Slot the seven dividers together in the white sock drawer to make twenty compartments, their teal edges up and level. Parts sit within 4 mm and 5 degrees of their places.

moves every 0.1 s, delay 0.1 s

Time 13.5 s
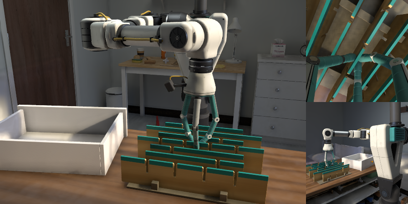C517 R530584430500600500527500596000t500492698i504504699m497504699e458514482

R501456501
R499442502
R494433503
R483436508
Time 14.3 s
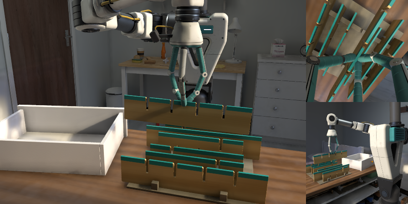C517 R515553436500600500527500596000t500492698i504504699m497504699e446499489

R433493529500501500500
R433496530
R433498530
R433499529
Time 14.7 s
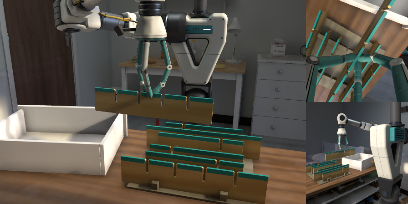C517 R493552445501600499528501596000t500492698i504504699m497504699e429501503

R433499529e459505550
R433499529e462503553
R433498529
R433498530
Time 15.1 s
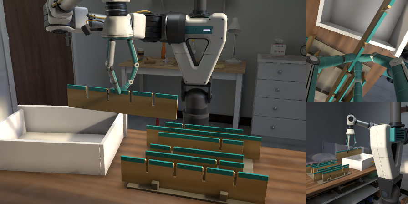C517 R470552454501600499528500596000t500492698i504504699m497504699e415502520

R433499530
R433500529
R433499529501501501500
R435502528
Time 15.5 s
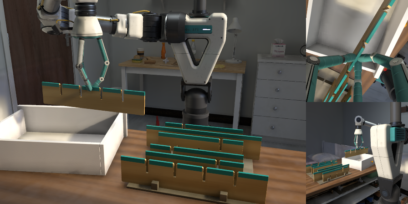C517 R448552463501600500528500596000t500492698i504504699m497504699e407505538

R438507527
R450512522
R467516515
R483515508
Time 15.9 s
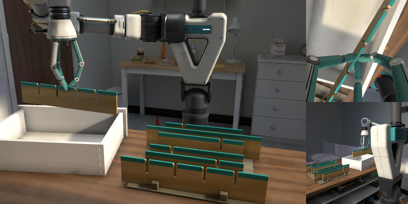C517 R430556470501600500528500596000t500492698i504504699m497504699e403508551

hold
hold
hold
hold
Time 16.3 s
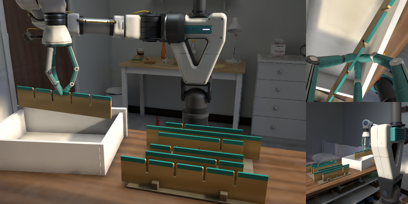C517 R428559471500600500528500596000t500492698i504504699m497504699e402509552

R501499501499500499500
R501501501499500498500
R500508501499500497500
R500516500
R500524500500497498500
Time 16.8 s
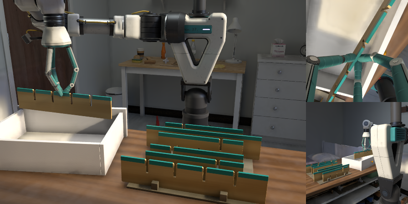C517 R428561471503600499528500596000t500492698i504504699m497504699e402510554

R501530501500494499500
R502533501500491500500
R502534501499489500500
R501532500499488500500e499505506
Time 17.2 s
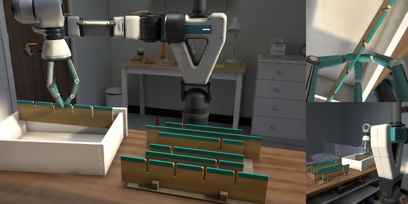C517 R428572471503600500520499598000t500492698i504504699m497504699e402513555

R501529501499489500500
R501524501500492500500
R502519501500495500500
R502514501
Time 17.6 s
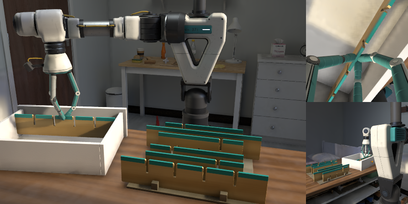C517 R428581471504600500510500599000t500492698i504504699m497504699e402514556

R501509500
R501504501
hold
hold
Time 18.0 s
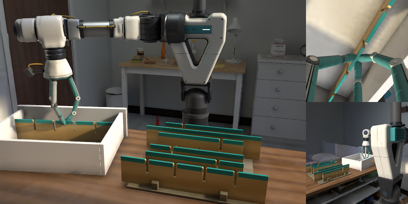C517 R428583471504600500509500600000t500492698i504504699m497504699e402515556

Rt500520492i476485487m524485487
Rt500507498i492495497m508495497
Rt500499500i501500500m499500500
Rt500499500i501500500m499500500
Rt500499500i501500500m499500500
Rt500498499i501500499m499500499
Rt500495500i506503500m494503500
Rt500493500i507503500m493503500
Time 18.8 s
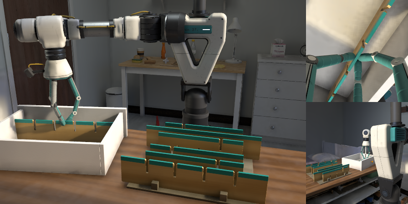C517 R428583471504600500509500600008t500487698i507506699m493506699e402515556

Rt500495501
Rt500499500i503500500m497500500
Rt500501500
R501492500
R502483500m499500500
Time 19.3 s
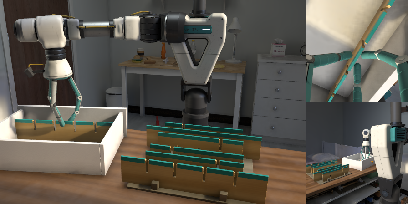C517 R428583471504600500509500600019t500484699i513508699m487508699e402515556

R506468497
R512457493
R525456483500501501500
R538462472
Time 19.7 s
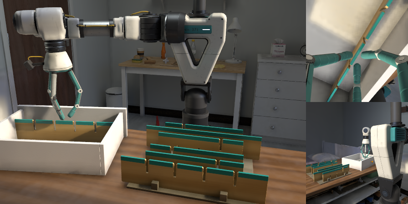C517 R430572469504600500510500600019t500484699i513508699m486508699e402512553

R549475464500502501500
R555485459500503501500e516492445
R557493459e520494443
R558497458500503501500e523494444
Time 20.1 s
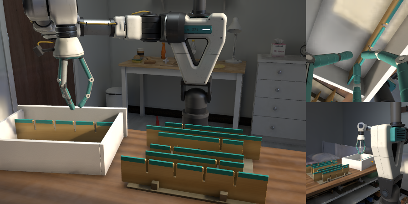C517 R444566458503600500512500599019t500484699i513508699m486508699e407509535

R558498458500504500500
R557499458500504500500
R557499458499504500500
R557499458499503501500
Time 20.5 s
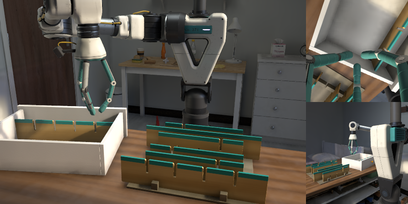C517 R463565444502600501516499599019t500484699i513508699m486508699e417508516

R558499458499503501500
R558499458500503501500
R558500458500503500500
R557502458499503500500
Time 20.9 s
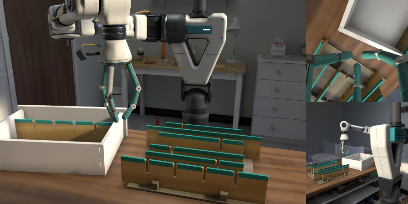C517 R481566430501600501519499598019t500484699i513508699m486508699e432507499

R557505458499503500500
R557507458499503501500
R557511459499504501500
R556514459
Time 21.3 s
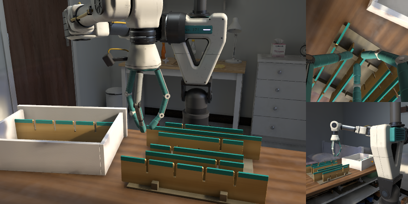C517 R500567416501600501523499597019t500484699i513508699m486508699e450507486

R553517462499503501500
R548517465
R538514473499502500500
R527510481
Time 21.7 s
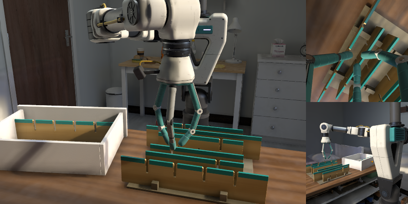C517 R516573403500600501526499597019t500484699i513508699m486508699e470509477

R515505490499501500500
R507502496
hold
hold
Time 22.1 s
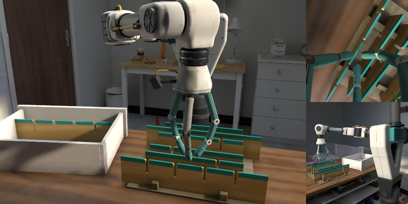C517 R522575399500600500527500596019t500484699i513508699m486508699e476509476

hold
R501504501
R501510501
R501518502
R501521501
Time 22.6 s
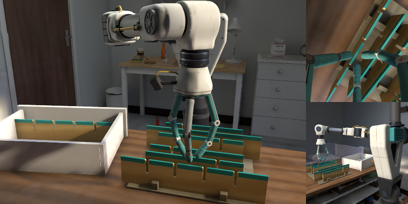C517 R522578399500600500527500596019t500484699i513508699m486508699e475511476

R501520501499500500500
R501516501
R501510502
hold
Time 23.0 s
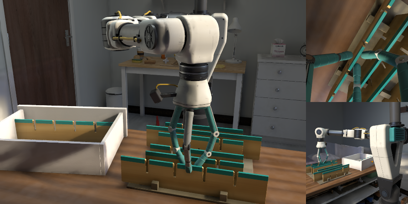C517 R522584399500600500527500596019t500484699i513508699m486508699e474514476

R501501501
hold
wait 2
Rt500503500i496498500m504498500
hold
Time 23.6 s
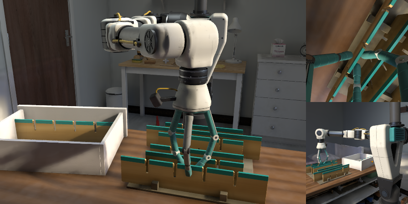C517 R521585399500600499527501596019t500484699i513508699m486508699e474514476

Rt500503500i496498500m504498500
Rt500503500i496497500m504497500
Rt500503500i496497500m504497500
Rt500503501i496497500m504497500
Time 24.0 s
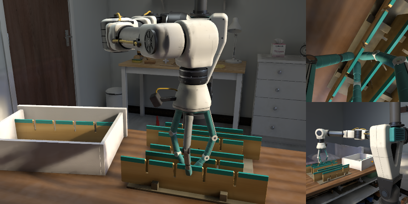C517 R522585400500600499527501596007t500488699i507505700m492505700e474514476

Rt500499500i496497500m500499500
Ri495497500m499500500
Rt500511496i489493495m512493495
Rt500521492i478487487m525486488
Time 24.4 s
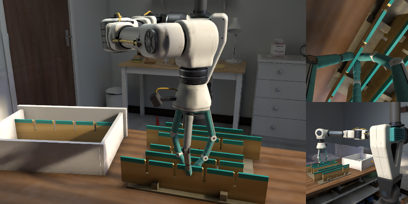C517 R521585399500600499527501596003t500488699i503503700m493503699e474514476

Rt500529488i469481480m534481481
Rt500527488
R501494501t500526489
R501487501
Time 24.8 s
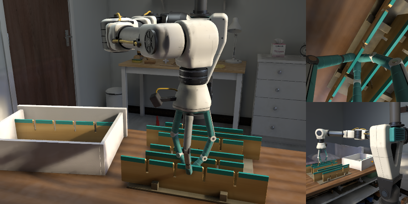C517 R522585400500600499527500596000t500491698i503503699m496503699e474514476

R501472501
R501456501
R499442502
R496433505
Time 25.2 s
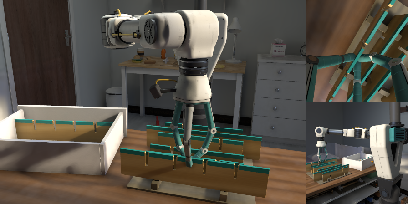C517 R521576399500600499527501596000t500491698i503503699m496503699e475508476

R485435512
R468446521
R453461530
R443475536
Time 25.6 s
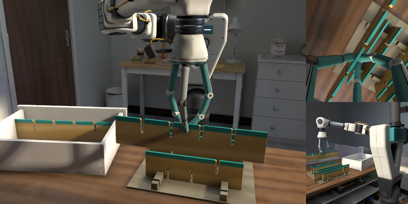C517 R515556403500600499527501596000t500491698i503503699m496503699e466499480

R439486539
R438493540
R438497540501501500500
R438498540
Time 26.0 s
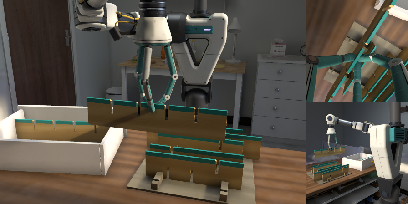C517 R495552415500600499527501596000t500491698i503503699m496503699e444499490

R438498539
R438498539e451503545
R438499539
R438499540
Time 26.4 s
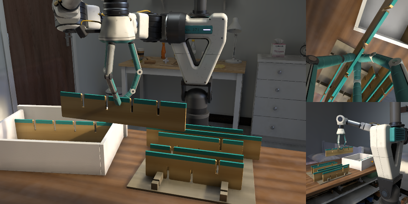C517 R474552427500600499527501596000t500491698i503503699m496503699e427500504

R438498540
R438498540
R438499540
R438499540
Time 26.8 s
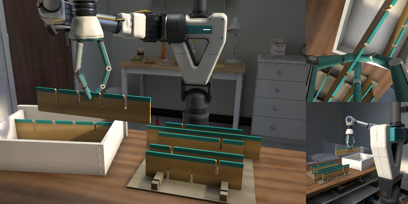C517 R453552440501600499527501596000t500491698i503503699m496503699e415502521

R440502538500501501500
R443507536
R453512530
R469516520
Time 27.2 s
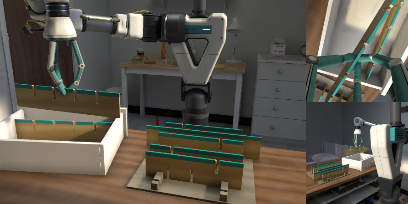C517 R433553452500600499528501596000t500491698i503503699m496503699e407505536

R485515511
hold
R500504502
hold
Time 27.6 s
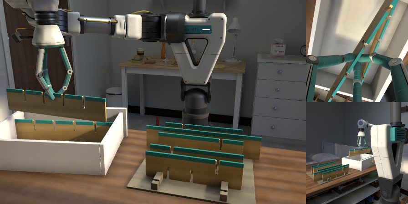C517 R427558456500600499528501596000t500491698i503503699m496503699e406507540

R501499501
hold
hold
R501502501501500499500
R501507501
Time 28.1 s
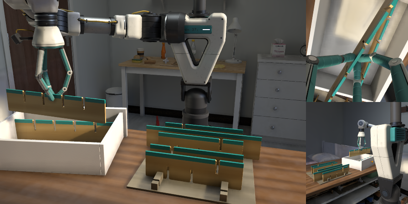C517 R426559456500600499528501596000t500491698i503503699m496503699e406507540

R501515500
R501521500501499499500
R501526501501497499500e499506502
R501529501500494499500
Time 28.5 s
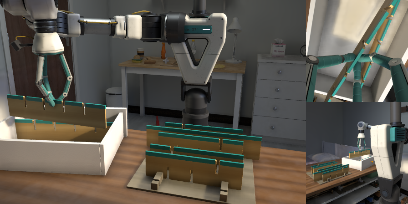C517 R426565456501600501527499596000t500491698i503503699m496503699e406509540

R501532501500490500500
R501534501500487500500
R501533501500487500500
R501530501499488500500
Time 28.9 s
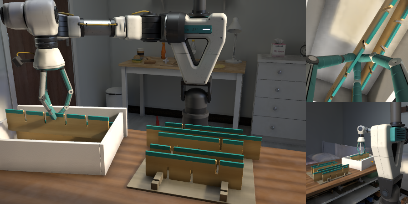C517 R426576456502600502515498599000t500491698i503503699m496503699e405512541

R501524501499491500500
R501519501
R502513501
R502509501500499500500
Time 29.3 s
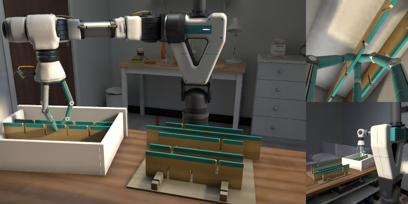C517 R426584456502600501507499600000t500491698i503503699m496503699e405515542

hold
R501501500
R501499500
hold
hold
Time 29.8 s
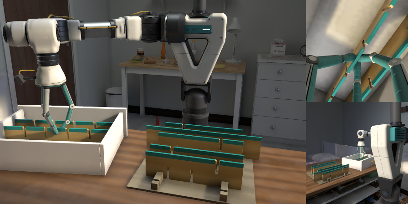C517 R426585456502600501507499600003t500489699i504504699m494504699e405515542

Rt500519492i477485487m524486487
Rt500507498i492495497m509495497
Rt500499500i501500500m499500500
Rt500499500i501500500m499500500
Rt500499500i501500500m499500500
Rt500498500i501501500m499501500
Rt500495500i506503500m495503500
Rt500493501i509504500m494503500
Rt500496501i507503500m494502500
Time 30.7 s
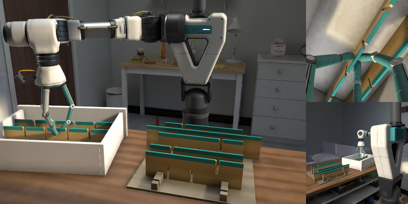C517 R426585456502600501507499600011t500485699i508506699m491506699e405515542

Rt500500501m497501500
R501497501t500502500i501500500
R501491501
R502483501
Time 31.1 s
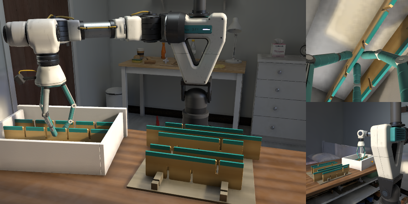C517 R426585456502600501507499600019t500484700i513508700m487508699e405515542

R505468501
R511456501
R526453502500501500500
R542457502500502500500
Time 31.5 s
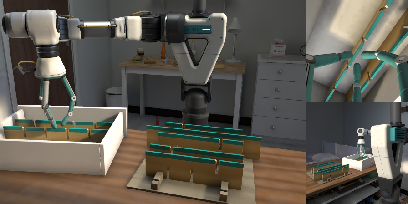C517 R428575456502600501507499600019t500484699i514508700m487508699e405512541

R557470504500503501500e506489483
R566482504500504501500e508492478
R570491505500504501500e509495476
R571496505500504500500e511497473
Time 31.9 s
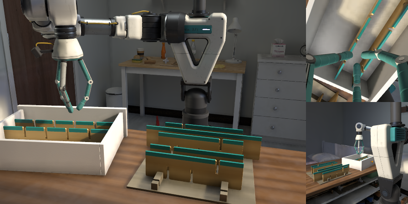C517 R448566457501600500511499599019t500484699i514508700m487508699e408509534

R571498505500504500500
R572499505500504500500
R572499505500504500500
R572499505500504499500
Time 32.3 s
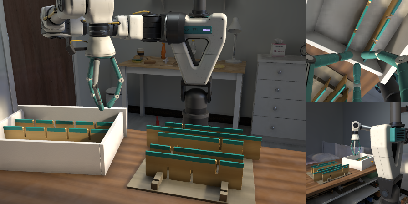C517 R468566458500600500515500599019t500484699i514508700m487508699e413508523

R571500505500504499500
R571502505500505499500e527497461
R571505505500504500500
R571507505500504500500
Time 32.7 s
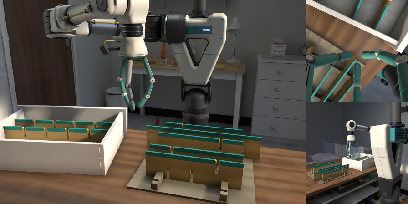C517 R491566460500600500520500598019t500484699i514508700m487508699e422507509

R571510505500504500500
R570513505500504500500
R566516504500504500500
R560517504500503500500
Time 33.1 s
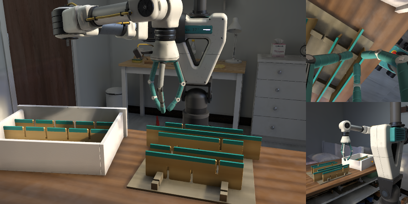C517 R514570461500600500524500597019t500484699i514508700m487508699e436507495

R547515504
R534511503
R519505502
hold
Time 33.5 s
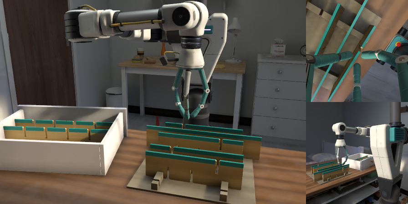C517 R529575462499600501526500596019t500484699i514508700m487508699e446509488

hold
R502499501
hold
R502499501500501500500
hold
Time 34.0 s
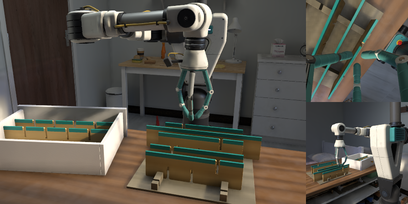C517 R530575462500600501526500596019t500484699i514508700m487508699e446509488

R501499501
hold
R501502501
R501507501
